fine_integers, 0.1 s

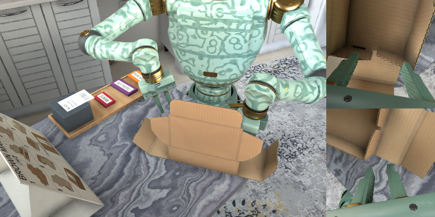R 478 -104 114, 1 27 -96, 50 -84 -23, 22. L 537 160 77, -1 -11 -99, -100 7 0, 72. Base. Camera 1196 124 752, -72 -24 -65, -28 96 -5
47801,-10368,11414,-27773,-7352,-1151,2246,53728,15955,7711,20807,-22338,1140,7226,0,0,0

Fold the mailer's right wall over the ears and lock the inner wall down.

48099,-13141,10708,-27790,-5052,-795,46,53768,16033,7099,20821,-22369,1107,7220,0,0,0
